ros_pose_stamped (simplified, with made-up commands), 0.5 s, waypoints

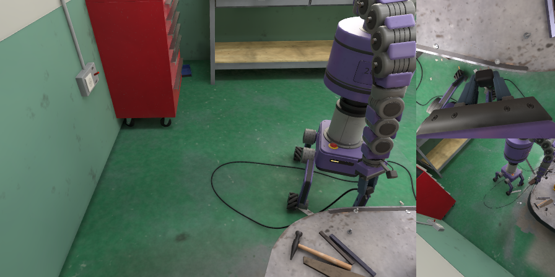R 478 32 95, 12 13 -99, 67 -74 -2, 35. Base. Camera 1331 -299 906, -74 -26 -62, -32 95 -2
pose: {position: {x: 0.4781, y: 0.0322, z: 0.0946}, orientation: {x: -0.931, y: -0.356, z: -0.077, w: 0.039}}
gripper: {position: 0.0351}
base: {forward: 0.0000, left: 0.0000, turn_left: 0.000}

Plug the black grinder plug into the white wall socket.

pose: {position: {x: 0.4180, y: -0.1306, z: 0.1381}, orientation: {x: -0.954, y: -0.154, z: -0.177, w: 0.185}}
gripper: {position: 0.0255}
base: {forward: 0.0001, left: -0.0001, turn_left: 0.001}
